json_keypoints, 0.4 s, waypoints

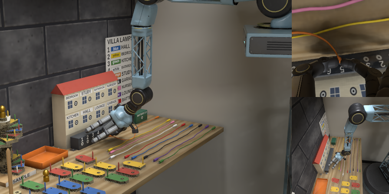R 769 -221 29, 61 -22 -76, 49 86 14, 2, tips 0 -16 159, 30 126 156, 0 10 159, -30 126 155. Base. Camera 233 1792 709, 17 -96 -23, -98 -17 0
{"arm": {"points": [695.1, -194.1, 120.3, 763.2, -230.2, 27.6, 774.0, -210.9, 30.8], "thumb": [0.0, -15.7, 159.4], "index": [30.3, 126.0, 155.6], "middle": [0.0, 9.9, 158.7], "ring": [-30.3, 126.3, 155.4]}, "base": [0.0, 0.0, 0.000]}

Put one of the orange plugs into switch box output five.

{"arm": {"points": [704.1, -195.6, 121.0, 773.0, -230.7, 28.6, 782.6, -213.4, 31.5], "thumb": [0.0, 3.1, 145.9], "index": [30.3, 126.2, 155.4], "middle": [0.0, -13.9, 142.3], "ring": [-30.3, 125.8, 155.5]}, "base": [0.2, 0.0, 0.000]}
